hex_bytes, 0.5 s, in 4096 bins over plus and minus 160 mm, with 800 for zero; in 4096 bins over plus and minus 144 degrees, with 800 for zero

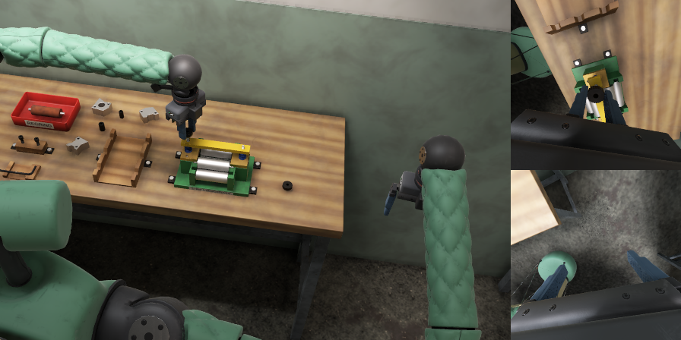R 429 993 731, 0 100 0, 97 0 -25, 110. L -127 1061 1046, 0 100 0, 59 0 81, 29. Base. Camera 1228, 4 76 65, 100 -6 0

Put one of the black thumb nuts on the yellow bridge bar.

7FE7FF7FF8008008000007F880885D8028017E8D36800800800
